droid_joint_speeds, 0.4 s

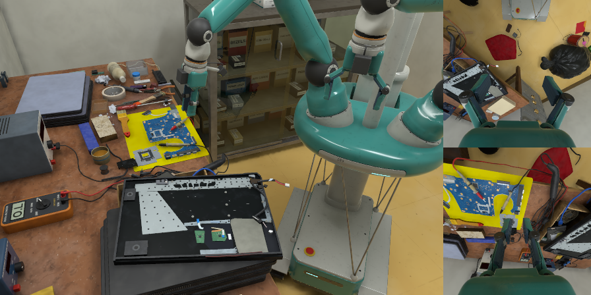R joints 34 10 97 -24 53 10, 399 -523 928, 12 -14 -98, 57 82 -5, 23. L joints -45 39 62 -14 93 46, 433 -76 1074, 0 0 -100, 0 100 0, 96. Torso joints 457. Camera 1176 -70 1465, -73 -32 -61, -41 91 1

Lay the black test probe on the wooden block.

[0.18, 0.21, 0.13, -0.34, -0.51, 0.89, 0.77, 0.00, 0.00, 0.00, 0.00, 0.00, 0.00, 0.00, 0.000]
